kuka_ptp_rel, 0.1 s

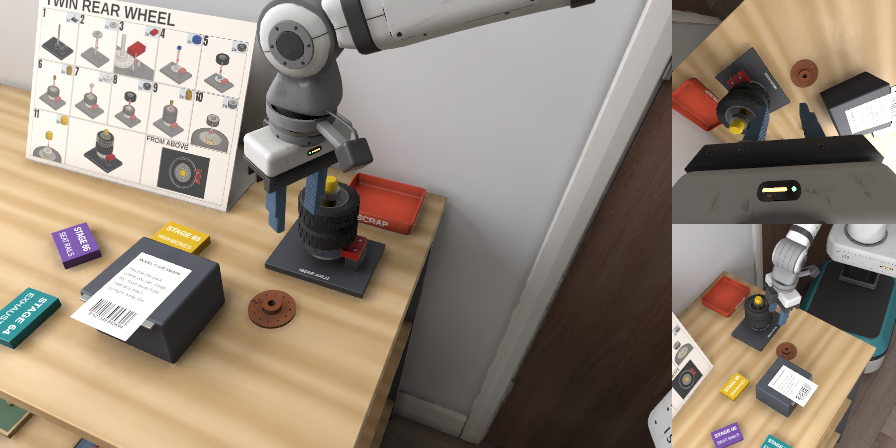R joints 11 31 82 -5 62 30, 661 -134 141, 8 -10 -99, 63 78 -2, 44. Torso joints 317. Camera 553 304 492, 10 -77 -63, -99 -17 4

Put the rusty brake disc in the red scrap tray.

PTP_REL {A1 -1.51, A2 1.38, A3 1.04, A4 -2.11, A5 -2.60, A6 6.65}
GRIP(44.1)
